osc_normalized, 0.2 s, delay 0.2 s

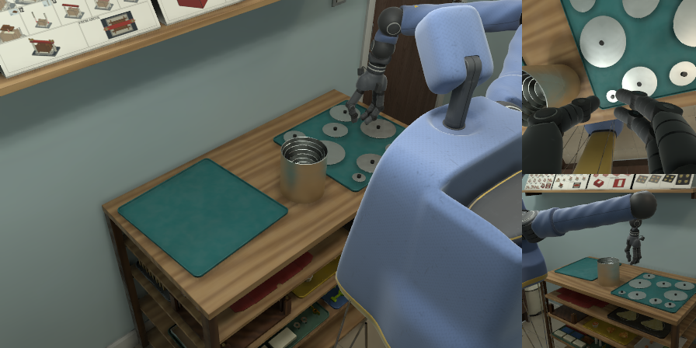R 642 -403 1069, 5 17 -98, -27 -95 -18, 22, tips 0 -26 177, 15 19 178, -15 19 178. Base. Camera -424 815 2081, 63 -46 -63, -59 -81 -1

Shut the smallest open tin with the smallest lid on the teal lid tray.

[-0.001, 0.005, 0.003, 0.000, 0.000, 0.000, 0.78, 0.000, -0.025, 0.010, 0.000, 0.023, 0.008, 0.000, 0.027, 0.007, 0.000, 0.000, 0.000]
